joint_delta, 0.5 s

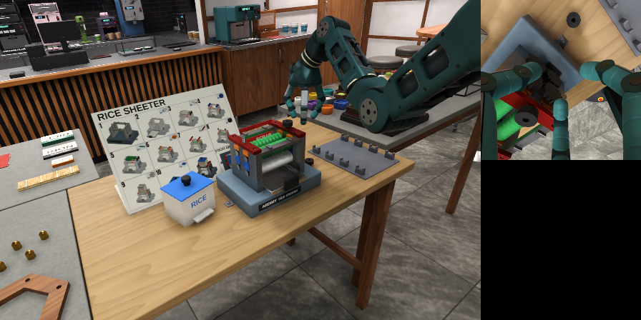R joints 48 38 88 22 -91 152, 466 -361 993, 1 1 -100, -98 22 0, 48, tips 0 -32 152, 28 16 153, -28 16 153. Torso joints 715. Base. Camera 224 445 1311, 44 -75 -48, -88 -47 -7

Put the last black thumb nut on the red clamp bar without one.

R550498254593663261499t500500500i500500500m500500500 B500500500
